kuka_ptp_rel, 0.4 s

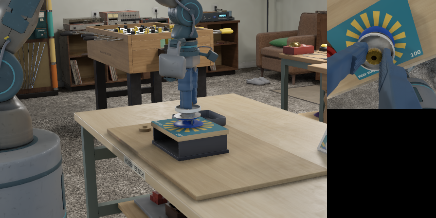R joints 2 23 111 0 46 -140, 523 -22 143, -1 0 -100, -67 -74 1, 24. Torso joints 145. Camera -70 -1352 460, 36 91 -22, 93 -37 -4

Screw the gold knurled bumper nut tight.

PTP_REL {A1 -0.94, A2 -0.40, A3 0.72, A4 0.40, A5 -0.34, A6 51.34}
GRIP(0.0)
